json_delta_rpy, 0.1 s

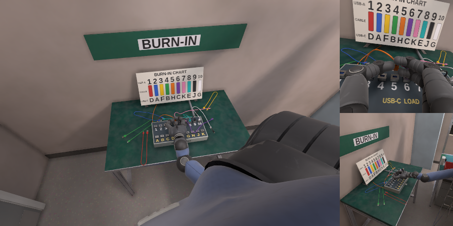R 628 -450 104, 83 -46 -31, -46 -88 8, 1, tips 0 -15 160, 15 3 160, -15 14 161. Base. Head -35 50. Camera 115 -50 953, 53 -36 -77, -57 -82 0

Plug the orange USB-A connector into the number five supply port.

{"arm": {"grip": 0.00}}
